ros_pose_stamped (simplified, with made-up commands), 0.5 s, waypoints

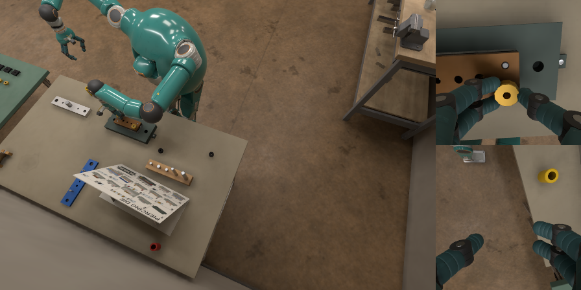R 294 -372 1068, 1 0 -100, 100 0 1, 53, tips 0 -36 145, 12 34 146, -12 34 146. L 413 1 940, 1 -2 -100, 16 -99 2, 17, tips 0 17 145, 12 -17 147, -12 -16 146. Base. Camera 579 846 1983, -31 -26 -92, -61 79 -2
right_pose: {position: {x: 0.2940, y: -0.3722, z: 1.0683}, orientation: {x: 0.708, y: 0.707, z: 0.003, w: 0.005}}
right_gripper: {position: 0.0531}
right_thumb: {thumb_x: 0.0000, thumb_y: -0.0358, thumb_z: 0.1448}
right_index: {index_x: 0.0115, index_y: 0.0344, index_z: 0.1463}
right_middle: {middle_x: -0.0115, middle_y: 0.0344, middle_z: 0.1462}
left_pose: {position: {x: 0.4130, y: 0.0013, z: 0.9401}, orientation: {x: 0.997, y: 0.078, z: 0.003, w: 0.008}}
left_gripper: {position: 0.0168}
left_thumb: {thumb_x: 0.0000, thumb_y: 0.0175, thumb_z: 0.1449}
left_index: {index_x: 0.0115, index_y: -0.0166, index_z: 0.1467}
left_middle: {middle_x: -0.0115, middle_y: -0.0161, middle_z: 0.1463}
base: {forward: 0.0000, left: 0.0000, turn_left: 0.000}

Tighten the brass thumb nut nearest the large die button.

right_pose: {position: {x: 0.2939, y: -0.3720, z: 1.0683}, orientation: {x: 0.707, y: 0.707, z: 0.003, w: 0.005}}
right_gripper: {position: 0.0532}
right_thumb: {thumb_x: 0.0000, thumb_y: -0.0357, thumb_z: 0.1447}
right_index: {index_x: 0.0115, index_y: 0.0355, index_z: 0.1463}
right_middle: {middle_x: -0.0115, middle_y: 0.0355, middle_z: 0.1462}
left_pose: {position: {x: 0.4109, y: 0.0015, z: 0.9400}, orientation: {x: 0.871, y: -0.491, z: 0.003, w: 0.006}}
left_gripper: {position: 0.0019}
left_thumb: {thumb_x: 0.0000, thumb_y: 0.0037, thumb_z: 0.1390}
left_index: {index_x: 0.0115, index_y: -0.0050, index_z: 0.1428}
left_middle: {middle_x: -0.0115, middle_y: -0.0054, middle_z: 0.1426}
base: {forward: -0.0001, left: 0.0000, turn_left: 0.000}
